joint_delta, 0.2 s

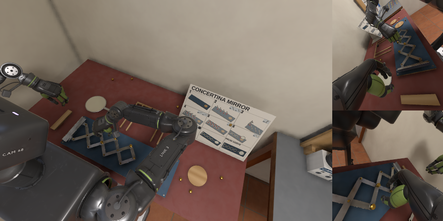R joints 82 16 -99 110 103 -49 -39, 265 88 79, -2 3 -100, -56 83 4, 15, tips 15 26 125, 15 70 126, 6 43 74, -10 40 66, -22 39 60. L joints 87 104 -89 121 121 -66 -59, 294 359 160, 1 0 -100, -35 94 -1, 22, tips 15 -29 124, 24 -65 125, 6 -66 125, -10 -40 66, -22 -39 60. Torso joints 453. Base. Camera 77 -300 838, 52 18 -84, 41 -91 6

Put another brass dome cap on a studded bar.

R506489523424545474459499t500500500i500499500m500500499r500500500l500500500 L500500501499500499500501t500500500i500500500m500500500r500500500l500500500 B500500500
